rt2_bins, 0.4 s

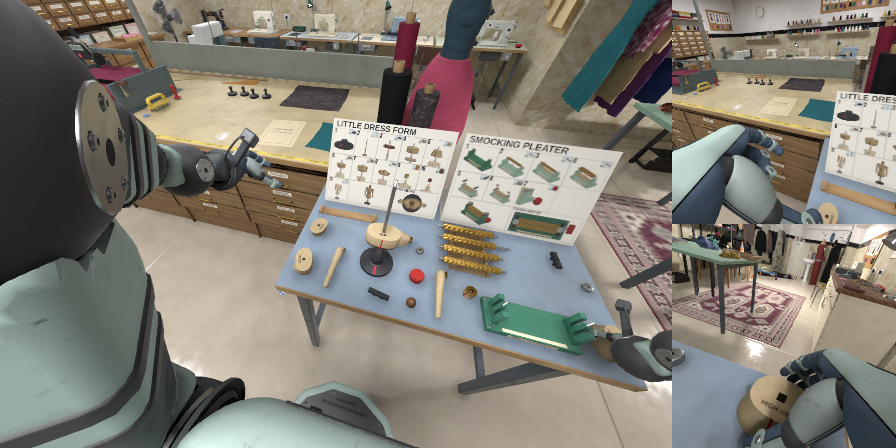R 450 -584 28, 57 -7 -82, -12 -99 0, 70, tips 12 -2 104, 18 81 106, 3 81 106, -11 81 102. L 484 260 320, 51 -50 -70, -71 -71 -1, 45, tips 12 0 102, 12 -79 102, 5 -36 62, -8 -34 55. Base. Head 15 49. Camera 129 19 615, 64 18 -75, 27 -96 0

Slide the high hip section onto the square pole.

0 129 128 125 128 128 128 33 128 128 128 128 128 128 128 128 128 128 128 128 128 128 128 128 128 128 111 128 128 128 128 128 128 128 128 128 128 128 128 128 128 128 128 128
